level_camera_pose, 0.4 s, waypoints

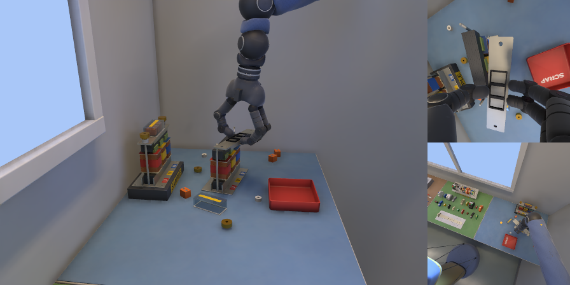R 64 314 907, -13 99 8, 83 16 -54, 32, tips 0 -29 160, 15 26 160, -15 26 160. Base. Camera 1322, 0 34 94, 100 1 0
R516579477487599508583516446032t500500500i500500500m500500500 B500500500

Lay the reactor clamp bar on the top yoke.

R509577492483598506592518465017t500519488i500486494m500486494
